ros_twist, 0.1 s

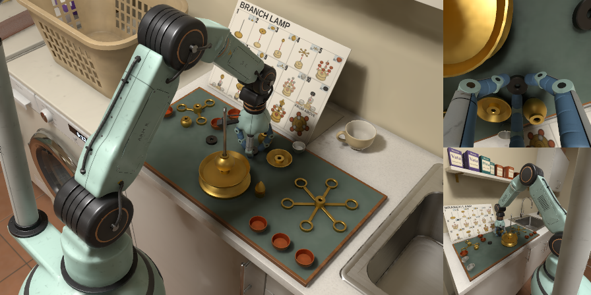R 487 6 36, 0 0 -100, 87 49 0, 29, tips 0 -21 146, 19 11 146, -21 12 146. Base. Camera -315 -627 1014, 53 49 -69, 68 -73 0

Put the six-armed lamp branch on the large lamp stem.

twist: {linear: {x: -0.030, y: 0.074, z: 0.063}, angular: {x: 0.00, y: 0.00, z: 0.00}}
gripper: {position: 0.014}
thumb: {thumb_x: 0.000, thumb_y: 0.000, thumb_z: 0.000}
index: {index_x: 0.000, index_y: 0.000, index_z: 0.000}
middle: {middle_x: 0.000, middle_y: 0.000, middle_z: 0.000}
cmd_vel: {linear: {x: 0.000, y: 0.000}, angular: {z: 0.00}}
